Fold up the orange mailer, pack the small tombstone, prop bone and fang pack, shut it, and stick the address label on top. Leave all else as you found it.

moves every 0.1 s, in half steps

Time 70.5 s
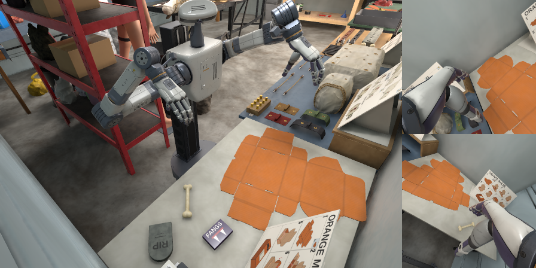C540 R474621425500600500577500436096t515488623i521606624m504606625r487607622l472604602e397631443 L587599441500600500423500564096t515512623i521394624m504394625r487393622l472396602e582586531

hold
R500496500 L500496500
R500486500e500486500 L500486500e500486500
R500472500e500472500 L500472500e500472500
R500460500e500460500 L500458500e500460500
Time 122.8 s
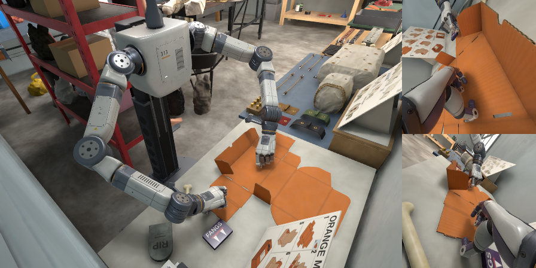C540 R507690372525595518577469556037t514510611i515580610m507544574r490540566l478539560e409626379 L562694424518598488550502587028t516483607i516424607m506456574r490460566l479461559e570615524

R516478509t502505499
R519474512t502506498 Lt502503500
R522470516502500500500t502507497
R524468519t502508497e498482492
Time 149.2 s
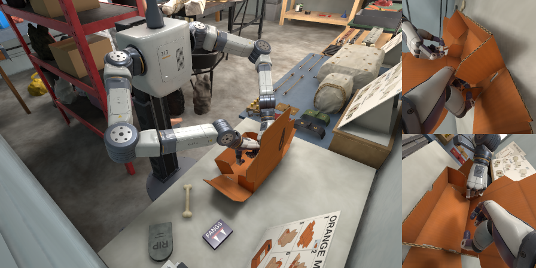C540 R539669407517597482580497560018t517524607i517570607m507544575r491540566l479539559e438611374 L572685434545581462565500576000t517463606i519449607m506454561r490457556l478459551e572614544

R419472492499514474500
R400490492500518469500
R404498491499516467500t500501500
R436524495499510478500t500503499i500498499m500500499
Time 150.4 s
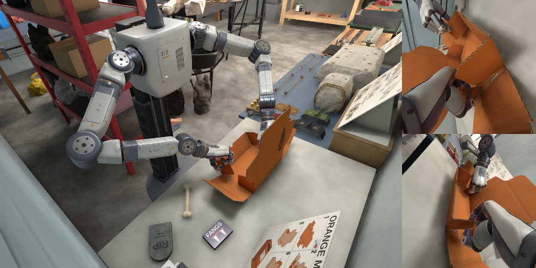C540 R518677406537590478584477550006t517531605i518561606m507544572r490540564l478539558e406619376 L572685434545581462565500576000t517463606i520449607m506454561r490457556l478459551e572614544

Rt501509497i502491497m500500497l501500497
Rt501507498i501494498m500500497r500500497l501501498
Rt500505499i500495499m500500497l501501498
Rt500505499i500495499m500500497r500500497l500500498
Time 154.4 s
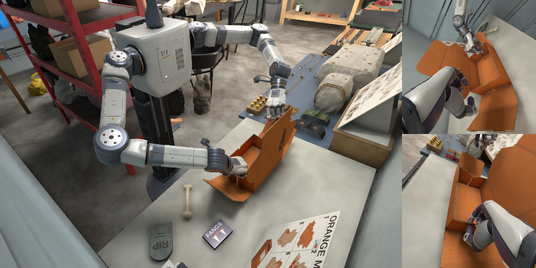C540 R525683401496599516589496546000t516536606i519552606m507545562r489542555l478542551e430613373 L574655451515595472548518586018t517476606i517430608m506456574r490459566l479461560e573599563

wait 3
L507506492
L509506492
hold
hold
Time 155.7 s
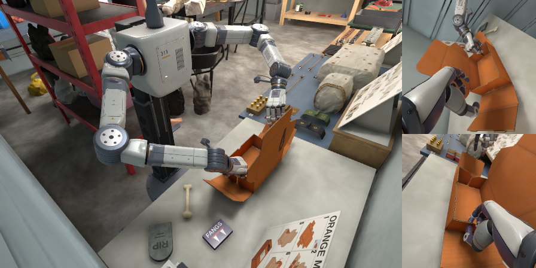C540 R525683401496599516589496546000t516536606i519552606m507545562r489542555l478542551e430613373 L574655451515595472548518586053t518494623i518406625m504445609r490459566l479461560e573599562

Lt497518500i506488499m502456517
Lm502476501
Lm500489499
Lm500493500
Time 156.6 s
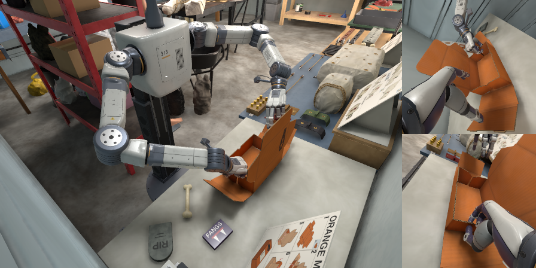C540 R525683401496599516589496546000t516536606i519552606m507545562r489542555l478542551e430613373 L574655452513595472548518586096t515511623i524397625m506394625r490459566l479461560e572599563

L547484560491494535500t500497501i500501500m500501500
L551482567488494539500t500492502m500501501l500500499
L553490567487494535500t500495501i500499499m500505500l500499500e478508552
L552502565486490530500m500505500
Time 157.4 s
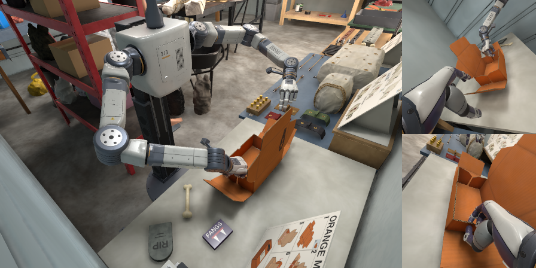C540 R525683401496599516589496546000t516536606i519552606m507545562r489542555l478542551e430613373 L591657478487588454525548584083t515502624i524405627m506404625r490459566l478461560e563604583

L523600514489492504500t500495500i500492498m500505500e478578494
L510614498493496504500i500488499m500505500e477594478
L492596479493500504500t500496500m500505500e478588472
L473552457493504504500t500499500i499500500m500501500e480570473
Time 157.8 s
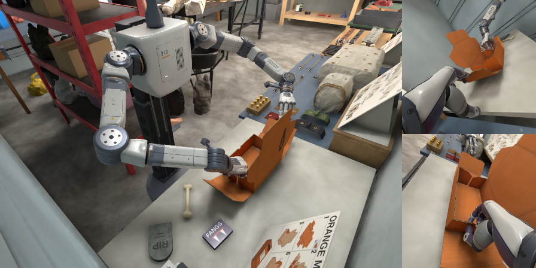C540 R525683401496599516589496546000t516536606i519552606m507545562r489542555l478542551e430613373 L592676479487584447521555581078t515497625i523397625m506410625r490459566l478461560e559621580

L459510439494510501500t500495500i500504501m500502500l501500499e492546471
L452492428498518500500t500493500i500505501m500502500r500500498l501499498
L456486427500526500500t500492500m500503500r500500497l501500497
L456480427502530500500t500496500r500500497l500500497
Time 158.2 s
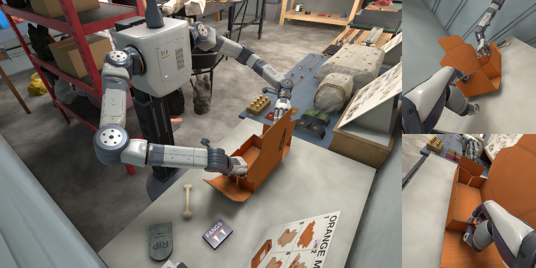C540 R525683401496599516589496546000t516536606i519552606m507545562r489542555l478542551e430613373 L583675467480582446529558576067t515490625i522404627m506412625r490459564l479461558e558628573

L459472429504530499500r500500497l500499498
L459468431509530496500l500499499
L459472429513530493500e529484433
L456480427515526493500t500496500i501501499m500504500e526484429
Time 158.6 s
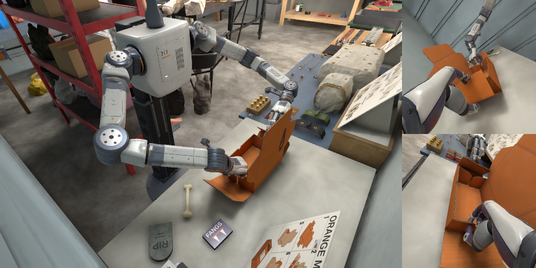C540 R525683401496599516589496546000t516536606i519552606m507545562r489542555l478542551e430613373 L574668454472585455546553571064t515489625i522406628m506413625r490459561l479460556e564627560

L458494435513518493500t500494500i501501499m500505500l500500499e518490441
L464508446509508494500t500493499i501501498m500505499r500499499e509496457
L473516461507502494500t500493499i501501498m500505499r500499498
L482518471507500496500t501493499i501503498m500504499l500499499
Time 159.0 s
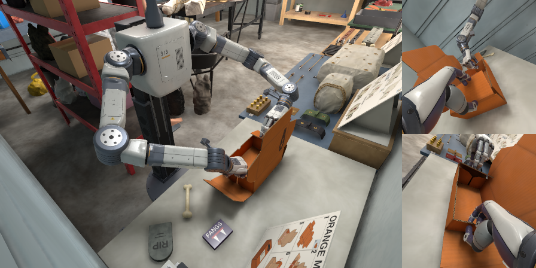C540 R525683401496599516589496546000t516536606i519552606m507545562r489542555l478542551e430612373 L566668444473589463554546571051t515481624i523410627m506419625r490459560l478460555e566626551

L486522474509500494500t500499500m500504500
L487524476511500492500t500499500i500502499m500504500
L489524478514500489500m500503500l501500500
L490526480516500488500t500502501i500502500m500498501r500500502l500500502
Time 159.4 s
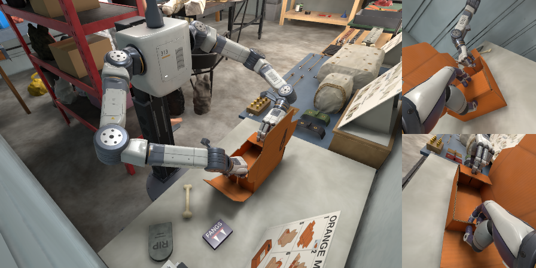C540 R525683401496599516589497546000t516536606i519552607m507545562r489542555l478542551e430613373 L563671441478593470556537574049t515482624i523413626m506424624r490458559l478459554e567625547

L492528481518500488500t500505501i500504500m500495501
L495530485518500488500t501505500m500494501r500503504l501502504
L500530490518500488500t501500500m500498501r500501505l501502504
L505530493516500490500i500499500
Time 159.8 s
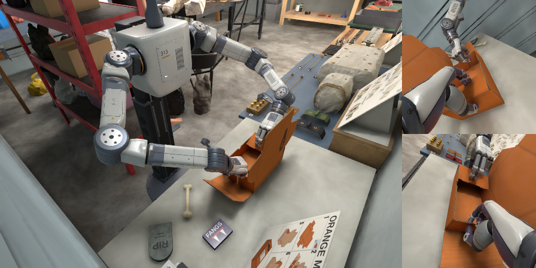C540 R525683401496599516589496546000t516536606i519552607m507545562r489542555l478542551e430613373 L561675439485597479559526577056t514489624i523417626m506419625r490460563l479461557e569622543

L505528497514500491500t501491500i500502500m500504500r500499501
L508524498513500493500r500500498l500499498
L508520498509500494500r500500497
L508518500t500494499i500502500m500505500l500500498
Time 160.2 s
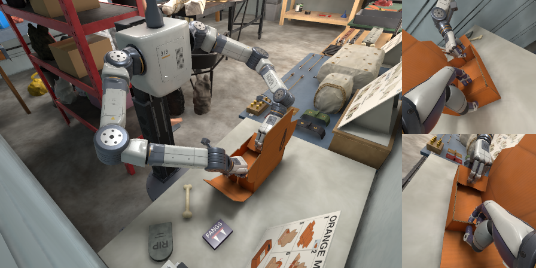C540 R525683401496599516589497546000t516536606i519552607m507545562r489542555l478542551e430613373 L562679440491599488560514578049t515483625i523419626m506420625r490460564l479460558e569621540

L508514500i500502500m500505500r500499498l500500498
L511512502499498504500t500494499i500503499m500505499
L513510503493498508500i500503499m500507499
L513508505490500510500
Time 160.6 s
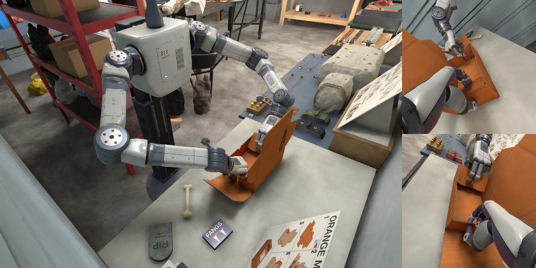C540 R525683401496599516589496546000t516536606i519552607m507545562r489542555l478542551e430613373 L562679440490599486560517579043t515480624i523422625m506421625r490459562l478460556e569622541

L513508505488500511500i500502500m500507499
L513506505488500511500t501497500m500507499
L513506505484502513500i500502500m500507499
L515504503481504516500m500507499e490518512
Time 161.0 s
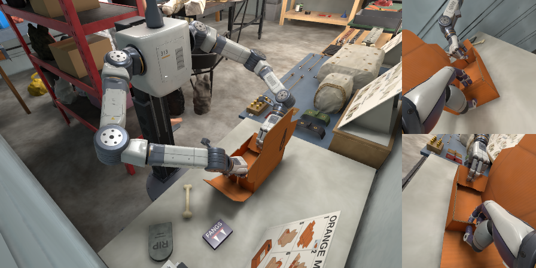C540 R525683401496599516589496546000t516536606i519552607m507545562r489542555l478542551e430613373 L563679441484596479559526576039t515477624i523423625m506423625r490459562l478460556e567626545

L513504501484506513500t500497500i500502500m500506499
L512504500491504508500t500496499i500502500m500506499
Li500503500
Lt500497500m500506499
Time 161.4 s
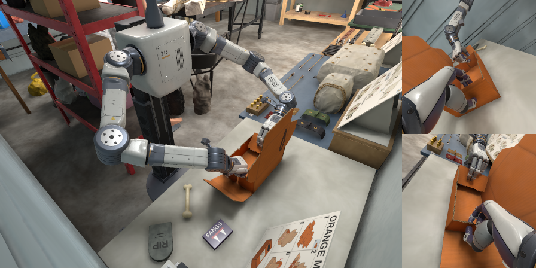C540 R525683401496599516589496546000t516536606i519552607m507545562r489542555l478542551e430613373 L564679442477593471559538571035t516475623i523424625m506424625r490459562l478460556e566628545

hold
Rt503513494i502492495 L507508496
Rt503517491i502488492 L507522496502500500500
L507538496506500499500
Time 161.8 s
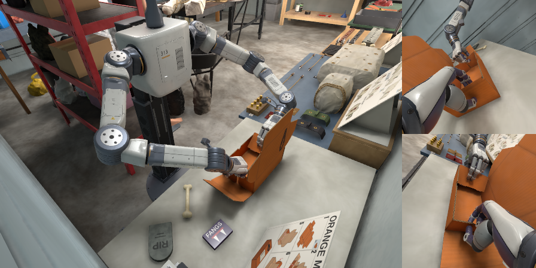C540 R525683401496599516589497546000t516536606i519552606m507545562r489542555l478542551e430613373 L564680442477593471559537571034t516474624i523425625m507426625r490459561l478460556e566628545

Rt504517490 L507548496509500496500t500496499i500503500m500507499
Ri502487491 L507560496513500493500r500501502l501500501
L505560495
L503560495511498502500t499497500m500502500r500500502
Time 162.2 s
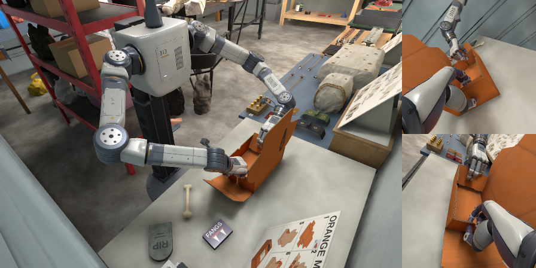C540 R525683401496599516589497546000t516537606i520552607m507545562r489542555l478542551e431613373 L564680441482595473562532572030t517474624i523428625m507430625r490457557l479460556e566627543

L503558495t499499500m500499500l500500499
L501558494511500506500t499500500i500498500m500497500
L501558494t500501500i500497500m500495500r500500502
L499556494i500499500r500500502
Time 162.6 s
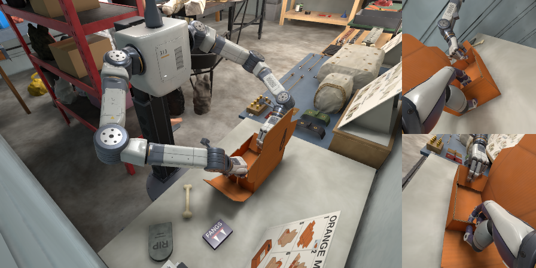C540 R525683401496599516589497546000t516537605i520552607m507545562r489542555l478542551e431613373 L563681440485595473562530573036t516478624i523427625m507428625r490457555l478461555e566627543

L499556494m500498500
L502552498t500496499i500502500m500501500
L502538500t500494499r499500505
L504524501t499499500i500504501m499504501r499502514l500500504
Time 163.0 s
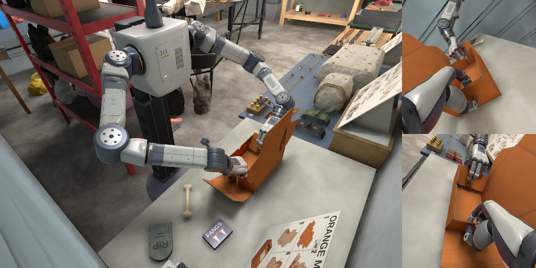C540 R525683401496599516589497546000t516537605i520552607m507545562r489542555l478542551e430613373 L563681440486596474562529573037t516480624i523428625m507427625r490457554l478461555e566627543

R499534496 L504522501t499500500i500504500r500503513
R497530496 L506522501t499501500i500505500m500504500
R497528496 Li500506500m500506500l501500501
R499526496 L506528499t500499500i500501500m500501500
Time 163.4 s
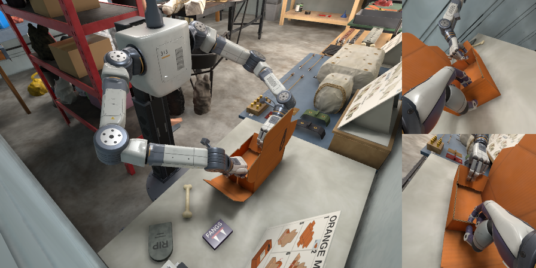C540 R525683401495599516589497546000t516537606i520552607m507545562r489542555l478542551e430613373 L564680441484595475561530573033t515480624i524432626m506431626r491460560l478461559e567627544

L506528501t501487498i499505498m500505498r500500505l501500499
L509528502t502476494i499510496m500510495r499499502l500500497
L509528502t502471491i498514496m499514494r499499499l501500497
L509526502r500499498
